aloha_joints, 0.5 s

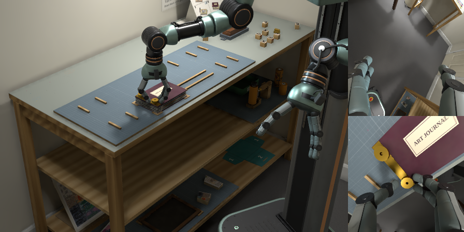R joints 8 4 78 4 -86 -171, 458 -265 62, 0 0 -100, -98 18 0, 27, tips 0 -23 145, 12 21 147, -12 22 146. L joints -40 70 138 7 -70 -143, 379 410 282, 55 31 -77, 80 -44 40, 126, tips 0 75 145, 12 -74 147, -12 -74 147. Torso joints 930. Base. Camera 1074 1240 1008, -36 -77 -53, -91 41 1
[-0.700, 1.228, 2.414, 0.123, -1.226, -2.500, 1.00, 0.000, 0.075, 0.145, 0.012, -0.074, 0.147, -0.012, -0.074, 0.147, 0.136, 0.068, 1.370, 0.067, -1.504, -2.977, 0.21, 0.000, -0.023, 0.145, 0.012, 0.021, 0.147, -0.012, 0.022, 0.146, 0.930, 0.000, 0.000, 0.000]

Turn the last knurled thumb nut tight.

[-0.699, 1.226, 2.414, 0.123, -1.226, -2.502, 1.00, 0.000, 0.075, 0.145, 0.012, -0.074, 0.147, -0.012, -0.074, 0.147, 0.137, 0.067, 1.367, 0.067, -1.503, -2.716, 0.15, 0.000, -0.018, 0.145, 0.012, 0.019, 0.146, -0.012, 0.019, 0.146, 0.930, 0.000, 0.000, 0.000]
